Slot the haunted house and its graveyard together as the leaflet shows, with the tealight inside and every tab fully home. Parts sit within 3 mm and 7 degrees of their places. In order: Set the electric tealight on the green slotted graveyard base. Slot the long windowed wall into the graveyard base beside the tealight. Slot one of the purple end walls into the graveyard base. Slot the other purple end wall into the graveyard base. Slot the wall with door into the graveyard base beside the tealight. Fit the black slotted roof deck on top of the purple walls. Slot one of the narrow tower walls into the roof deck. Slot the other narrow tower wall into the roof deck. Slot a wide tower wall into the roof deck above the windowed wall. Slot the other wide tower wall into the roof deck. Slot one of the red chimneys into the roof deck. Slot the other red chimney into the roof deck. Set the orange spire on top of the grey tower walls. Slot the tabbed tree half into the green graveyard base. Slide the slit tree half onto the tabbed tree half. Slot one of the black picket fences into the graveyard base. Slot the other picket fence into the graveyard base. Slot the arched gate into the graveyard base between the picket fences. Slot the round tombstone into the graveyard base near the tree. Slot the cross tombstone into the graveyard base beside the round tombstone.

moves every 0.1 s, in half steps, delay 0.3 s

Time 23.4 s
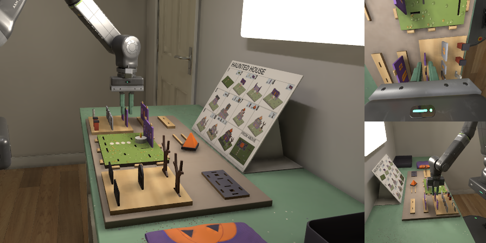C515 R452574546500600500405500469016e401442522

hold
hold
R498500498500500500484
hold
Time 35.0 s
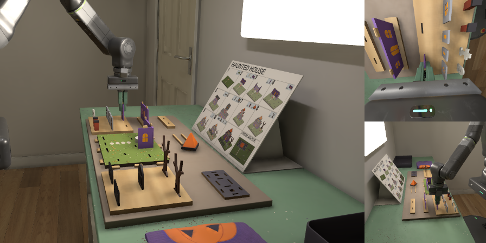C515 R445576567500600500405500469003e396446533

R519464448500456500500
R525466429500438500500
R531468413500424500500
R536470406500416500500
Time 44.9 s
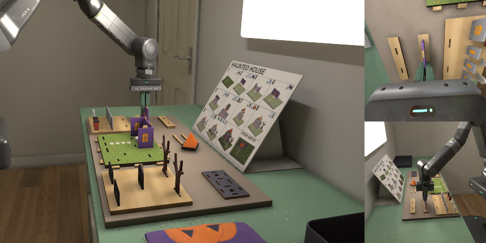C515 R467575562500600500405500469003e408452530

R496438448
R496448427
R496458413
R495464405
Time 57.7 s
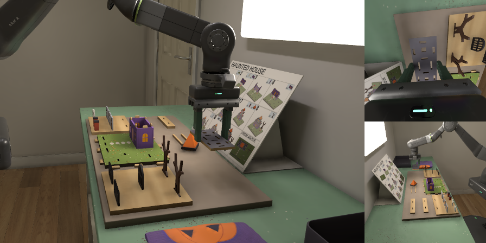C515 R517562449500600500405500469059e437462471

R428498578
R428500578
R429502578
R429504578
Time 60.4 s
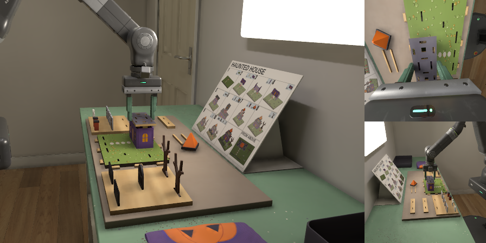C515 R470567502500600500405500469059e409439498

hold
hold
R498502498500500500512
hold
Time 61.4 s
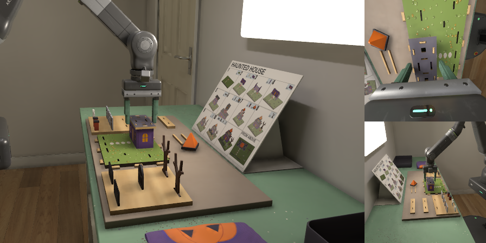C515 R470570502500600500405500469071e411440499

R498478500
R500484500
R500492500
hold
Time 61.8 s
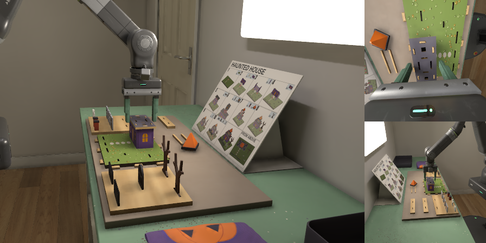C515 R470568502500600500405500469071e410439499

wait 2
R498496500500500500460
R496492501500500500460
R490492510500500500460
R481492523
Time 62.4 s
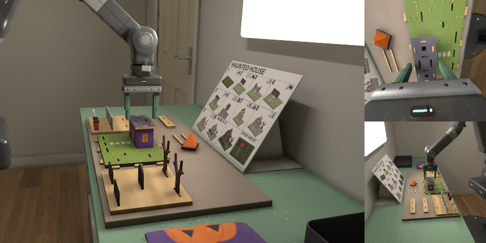C515 R470566502500600500405500469071e409438498

R465494543
R452496560
R441500575500500500460
R435504583500500500474
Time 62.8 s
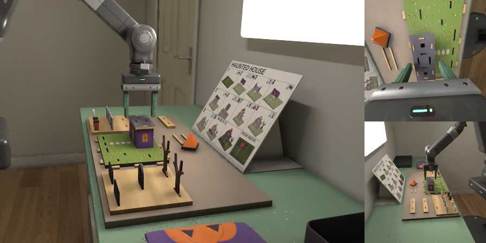C515 R469565505500600500405499469071e407437499

R433508585
R435512583502500500500
R435516583
R436518580
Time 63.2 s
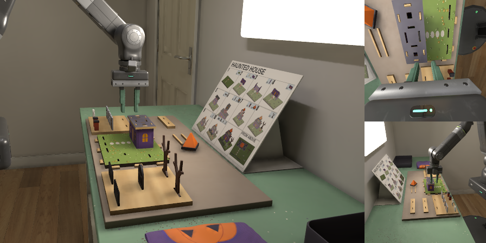C515 R457565520500600499405500469028e400435506

R444522570
R457522553
R473522533
R484522518
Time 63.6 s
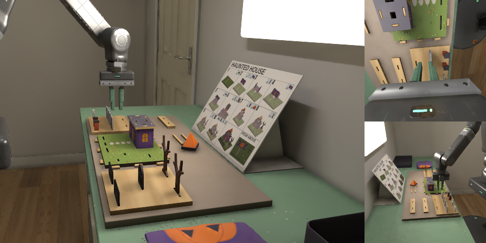C515 R444568538500600500405500469016e393435516

R492524508
R498522500
R500518498
R500516498
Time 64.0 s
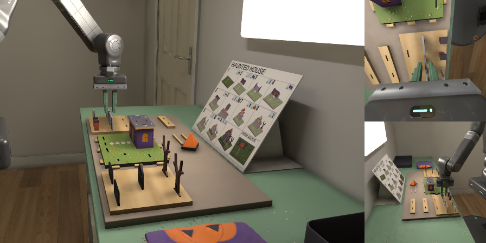C515 R437574547500600500405500469016e392438522

R500512498
R500508498
R498504498
hold
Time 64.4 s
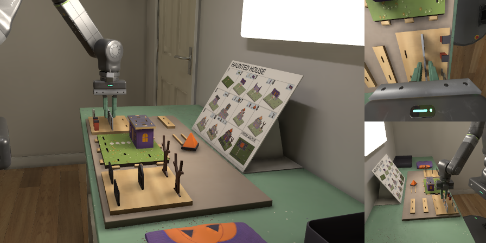C515 R437578547500600500405500469016e394440525

hold
R500498498
hold
hold
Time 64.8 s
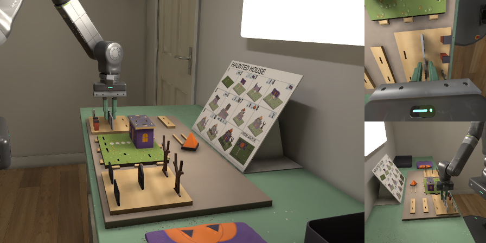C515 R437579547500600500405500469016e395441526

hold
R499498496
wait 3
R500498498500500500484
hold
hold
R498500498
hold
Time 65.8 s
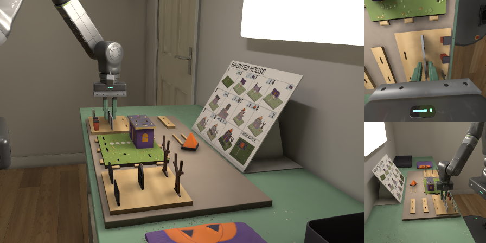C515 R438579547500600500405500469016e395441525

hold
hold
hold
R498478498
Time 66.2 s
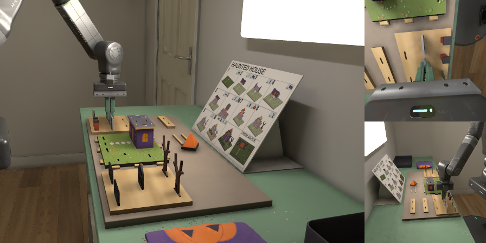C515 R437579547500600500405500469003e395441525

R498456498
R498436498
R502432498
R508438488500492500500
R515452476500480500500
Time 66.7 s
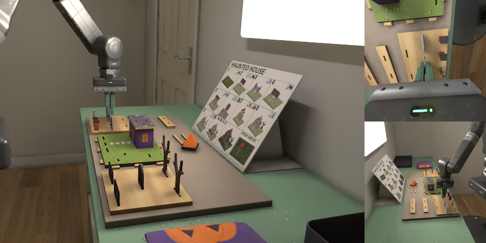C515 R437573547500600500405500469003e393438523

R528464459500464500500
R539472444500448500500
R548480432500438500500
R553486424500432498500
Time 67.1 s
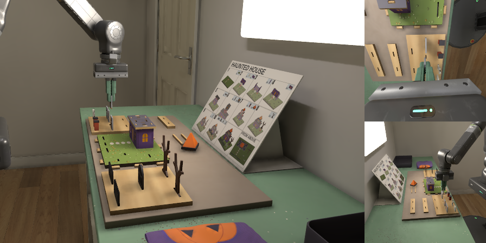C515 R440561543500600500409500459003e387433515

R556490420500428498500
R556492420498426498500
R554496422498426500500
R554500422500426500500
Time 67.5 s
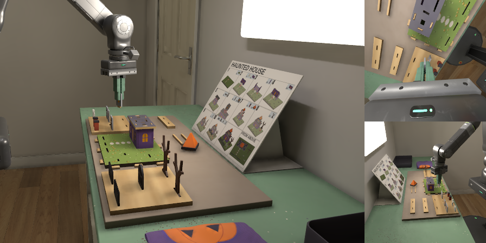C515 R450558529500600501437501423003e390431507

R554502422500428500500
R554502422500430498500
R545502434498440498500
R534502449498452498500
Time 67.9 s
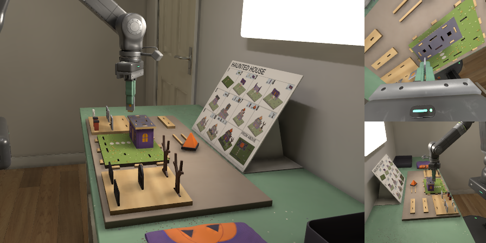C515 R462557512500600501486501401003e397432501

R522502468500468498500
R510504481500482500500
R503504493500492500500
R500504498
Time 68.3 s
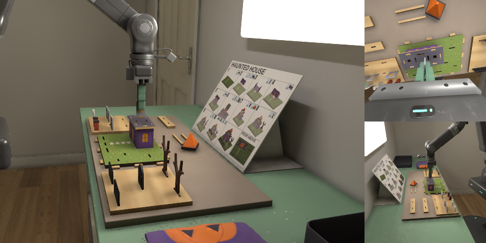C515 R471558499500600500526500403003e404435495

R498502500
R498502500
hold
hold
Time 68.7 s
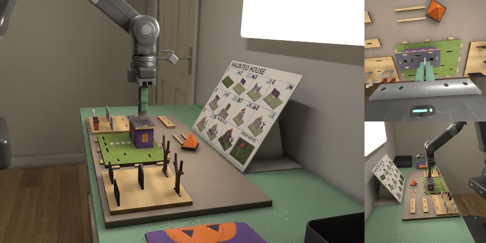C515 R472559497500600500531500405003e406436494

hold
hold
hold
R496498501
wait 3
R498500500
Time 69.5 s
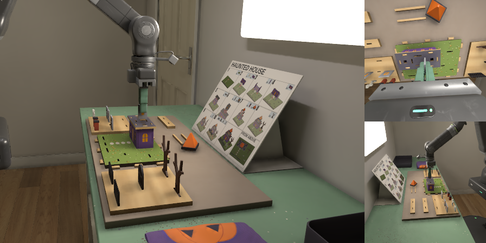C515 R472559498500600500531500405003e406436494

R498504500
R498506500
R498508500
R498508500
R498510500
R498508500
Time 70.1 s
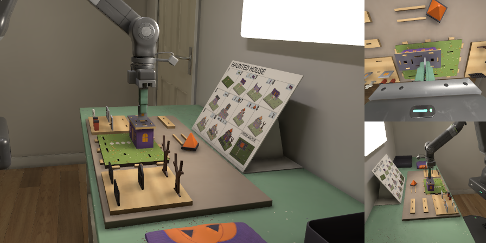C515 R472560498500600500531500405003e406436495

R498504500
hold
hold
R498502498500500500513
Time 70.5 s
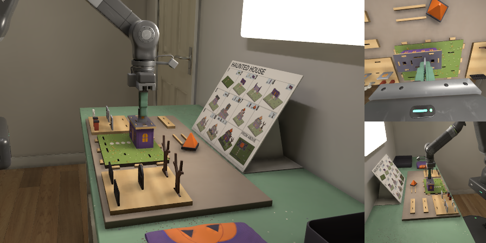C515 R472562498500600500531500405003e408437495

hold
hold
hold
hold
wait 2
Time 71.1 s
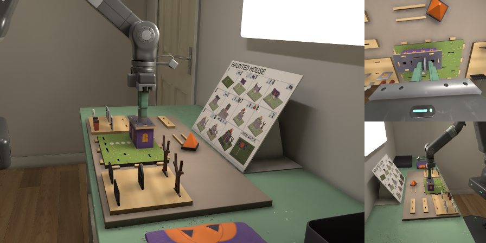C515 R472563498500600500531500405016e408437495

R498498500
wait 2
R498488500
R498480500
R498472500
R498470498
R498470498
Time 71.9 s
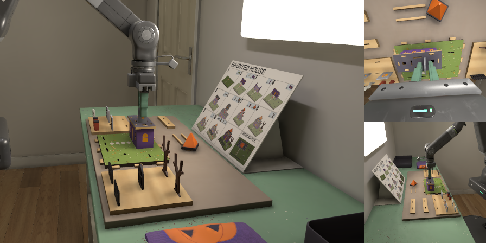C515 R472562498500600500531500405016e407437495

R496474501500502500500
R491482512500508500500
R483490526500520500500
R467500546500536500500
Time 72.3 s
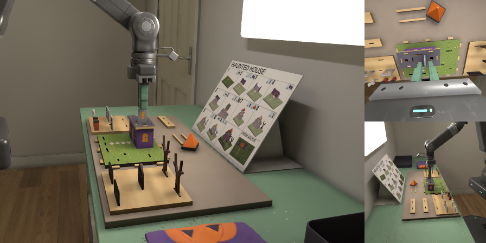C515 R472556498500600500531500405016e404435494

R454506566500550500500
R443510583500562500500
R438512590500570500500
R435516593500572500500
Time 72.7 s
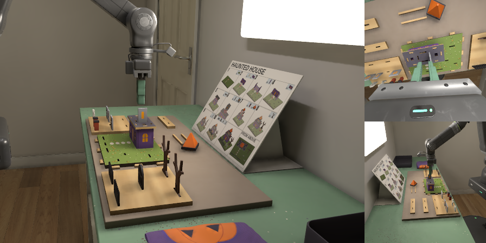C515 R469554503500600500516500401016e401433496

R435520593502572500500
R437522592502574500500
R437524592502574500500
R437524592500574500500
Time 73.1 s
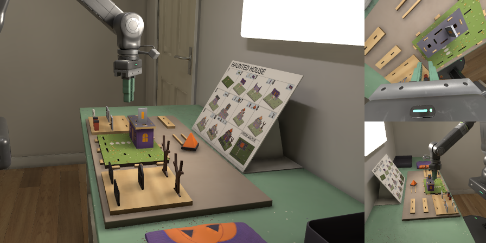C515 R456557522500600499468499405016e395432504

R438526590500572500500
R448528578502560500500
R460530558502546502500
R474530537502532502500
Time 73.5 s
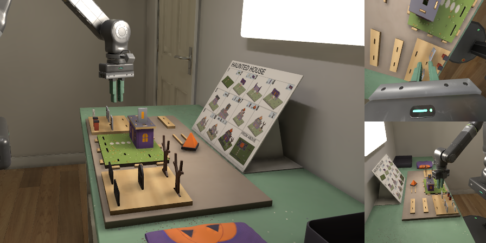C515 R443562542500600499424500435016e390433515

R484532520502518500500
R494534508502508500500
R498534500
R500532498
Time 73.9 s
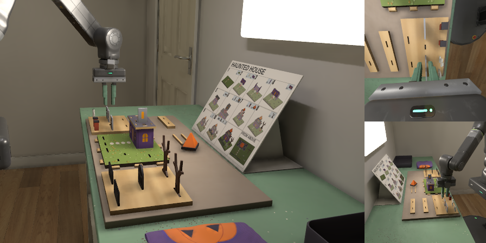C515 R435569556500600500406500466016e388437524

R499528496500500500500
R500518498
R500510498
hold
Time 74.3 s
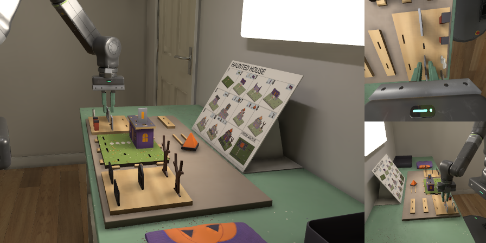C515 R434576557500600500405500469016e391441529

hold
hold
hold
hold
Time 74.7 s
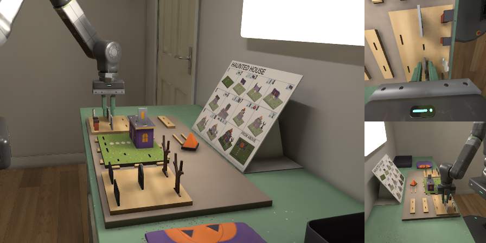C515 R434579557500600500405500469016e392442530

R499500496
hold
hold
hold
R500498498500500500484
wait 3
R498498498
hold
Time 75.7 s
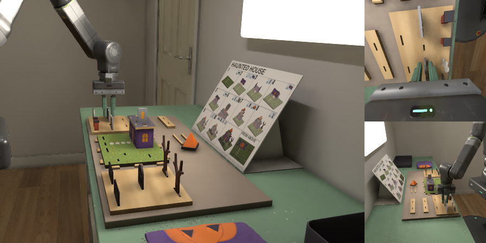C515 R434579557500600500405500469016e392442530

hold
hold
R500484498
R499470496500498500500
R506462488500490500500
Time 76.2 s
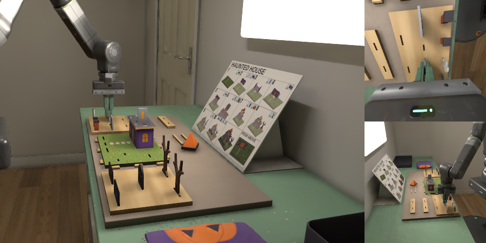C515 R434579557500600500405500469003e392442530

R515462476500480500500
R528462459500464500500
R538462442500450500500
R548462430500438500500
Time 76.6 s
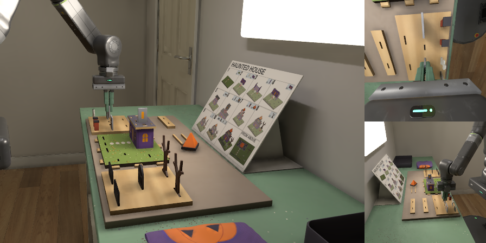C515 R435573555500600500407500464003e390440527

R553464424500432500500
R556466422500428500500
R556468420500426498500
R556472420500426498500
